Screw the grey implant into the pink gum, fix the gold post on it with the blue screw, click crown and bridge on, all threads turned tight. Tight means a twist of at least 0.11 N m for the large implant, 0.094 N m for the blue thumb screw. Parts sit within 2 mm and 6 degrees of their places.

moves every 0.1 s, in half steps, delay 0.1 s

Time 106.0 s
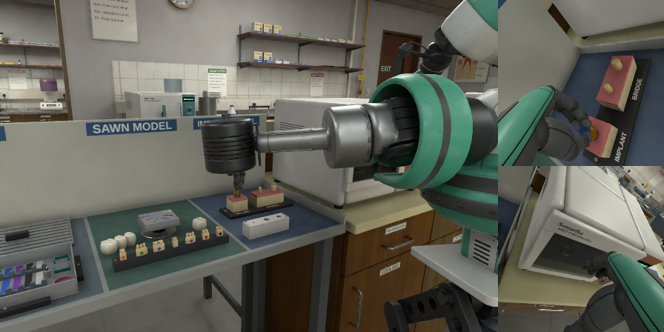C514 R613516483500600500486500599096t515488623i521606624m504606625r487607622l472604602e700489464 L490576498500600498477498403005t515464623i524446625m506442625r490459557l479459552e491523392

L503494501504564498500t501487496i498507498m499507497r500499499
Lt500497499i500502499m500502499r500499500
L503494501502500499500t500501500i500499500m500499500r500500501
L503496501499464503500i500498500m501498500r500501501
L502498499498438501500t500500499i500497500m500497500
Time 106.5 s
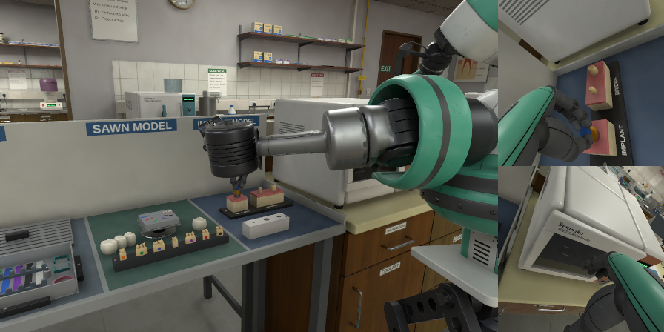C514 R613516483500600500486500599096t515488623i521606624m504606625r487607622l472604602e699489464 L490576498500600500448500415009t515467624i524445625m506441625r490459558l479459552e492527399

L502500499498418501500t500501499i500497500m500497500
L500500500500410500500t500504500i500492500m500494500r500500502l500501502
L501500502500406500500t500505500i500492500r500501503l500501504
L501500502500406500500t500503501m500497500r500499505l500501503
L500500500500400500500r500500504
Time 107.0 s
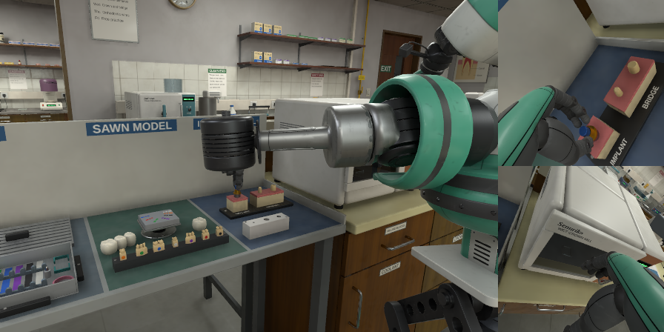C514 R613516483500600500486500599096t515488623i521606624m504606625r487607622l472604602e700489464 L490576498500600499517499401020t515471624i524437625m506435625r490460560l478460555e490522391

L498500501498394501500r500499503l500500502
L498500501498390501500r500500502
L499498503498390501500t500499500r500500503l501500504
L498500501498392501500t500495500i500504500m500505500e527534585
L498500501498394501500
